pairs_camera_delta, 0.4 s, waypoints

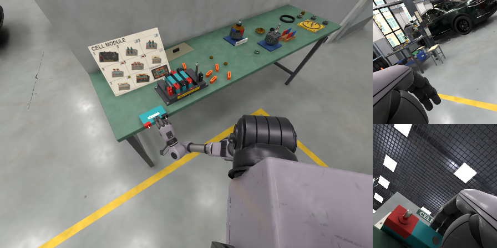R -173 -19 813, -55 -68 48, -3 -56 -83, 21, tips 15 27 124, 22 63 124, 5 64 124, -12 42 56, -28 39 52. L -120 655 458, -27 32 91, 95 22 20, 42, tips 15 -18 124, 23 -75 125, 5 -75 125, -13 -76 122, -34 -76 109. Base. Camera 1507, 0 -52 -86

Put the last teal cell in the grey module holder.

R: position x=-9 y=-33 z=-25 rotation rx=-22.3 ry=+12.4 rz=-7.4 grip=-14 thumb thumb_x=+3 thumb_y=+28 thumb_z=-10 index index_x=-1 index_y=-12 index_z=-3 middle middle_x=+0 middle_y=-10 middle_z=-4 ring ring_x=+0 ring_y=+0 ring_z=+0 little little_x=+0 little_y=+0 little_z=+0 | L: position x=+0 y=+0 z=+0 grip=-1 thumb thumb_x=+0 thumb_y=+0 thumb_z=+0 index index_x=+0 index_y=+0 index_z=+0 middle middle_x=+0 middle_y=+1 middle_z=+0 ring ring_x=+0 ring_y=+0 ring_z=+0 little little_x=+0 little_y=+0 little_z=+0
